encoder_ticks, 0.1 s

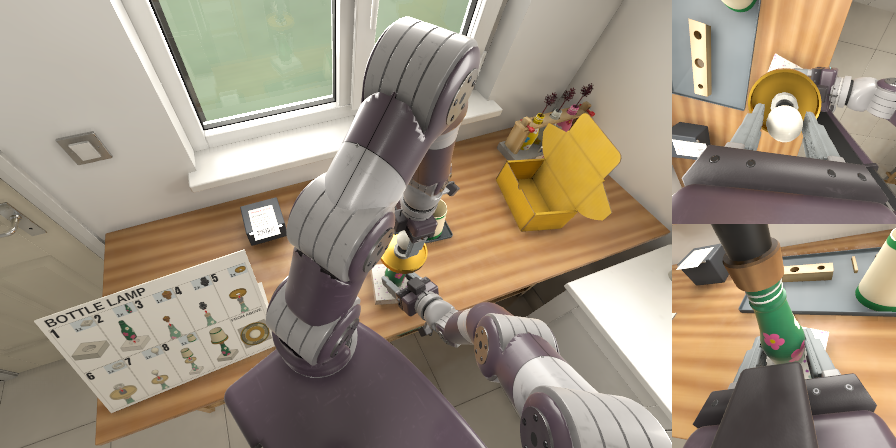R joints -42 60 63 42 -44 -51 12, 362 246 71, 16 87 -47, 98 -18 -1, 54. L joints 12 21 13 124 0 21 148, 362 252 258, 0 0 -100, -35 -94 0, 54. Torso joints 911. Base. Head 50 56. Camera -12 57 905, 36 43 -83, 76 -64 0
1570,2732,2762,2523,1543,1473,2190,54,2180,2291,2201,3459,2051,2289,3730,54,911,0,0,2048,2616,2684

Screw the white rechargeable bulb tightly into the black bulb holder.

1570,2732,2762,2523,1543,1473,2189,43,2180,2289,2204,3458,2053,2289,3950,54,911,0,0,2048,2615,2684
